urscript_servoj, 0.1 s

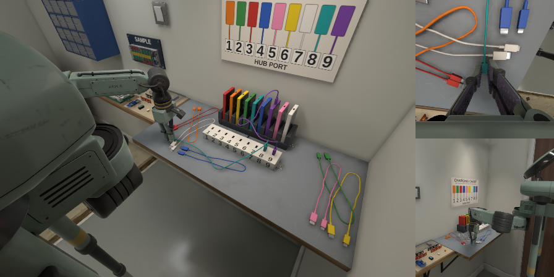R joints -95 105 86 130 -104 -84 -136, 546 176 19, 0 0 -100, -98 -20 0, 12. Torso joints 585. Base. Camera 168 -330 534, 58 47 -66, 60 -80 -4
servoj([-1.6585, 1.8269, 1.5050, 2.2615, -1.8104, -1.4600, -2.3718])
rq_move(229)
set_torso([0.585])
set_base([0.000, 0.000, 0.0000])

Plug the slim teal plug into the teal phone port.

servoj([-1.6674, 1.8278, 1.4785, 2.2571, -1.8316, -1.4723, -2.3372])
rq_move(235)
